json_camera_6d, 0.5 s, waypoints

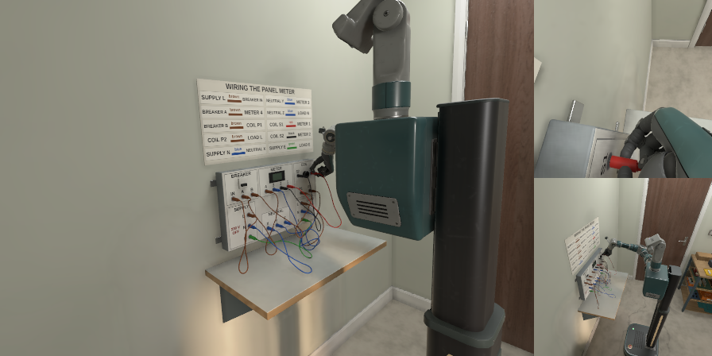R 215 -16 1283, -69 66 30, 69 46 56, 0, tips 14 36 105, 18 58 109, 6 45 62, -10 43 56, -22 42 51. Base. Camera 474, -6 -99 -15
{"arm": {"position": [0.215, -0.016, 1.283], "rotation": [-0.229, -0.594, 0.772, 0.687, 0.463, 0.560], "gripper": 0.000, "thumb": [0.014, 0.036, 0.105], "index": [0.018, 0.058, 0.109], "middle": [0.006, 0.045, 0.062], "ring": [-0.010, 0.043, 0.056], "little": [-0.022, 0.042, 0.051]}, "base": [0.000, 0.000, 0.000]}

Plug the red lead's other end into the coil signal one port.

{"arm": {"position": [0.206, -0.017, 1.290], "rotation": [-0.231, -0.595, 0.770, 0.682, 0.465, 0.564], "gripper": 0.000, "thumb": [0.021, 0.059, 0.091], "index": [0.023, 0.035, 0.092], "middle": [0.006, 0.046, 0.062], "ring": [-0.011, 0.043, 0.055], "little": [-0.022, 0.042, 0.051]}, "base": [0.000, 0.000, 0.000]}
